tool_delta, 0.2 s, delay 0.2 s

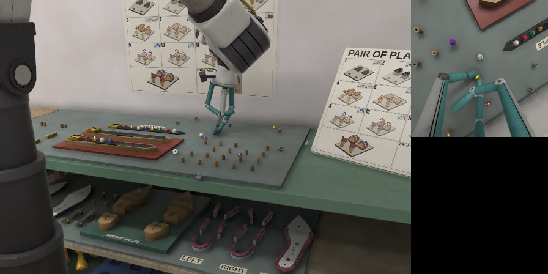R 17 337 1144, -20 98 8, -13 -10 99, 33, tips 0 -11 199, -38 -22 123, -11 7 200. Base. Camera 361, -1 30 95, 100 3 0

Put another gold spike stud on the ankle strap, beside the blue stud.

R517499483506498508486t500504499i500500500m503494498 B500500500
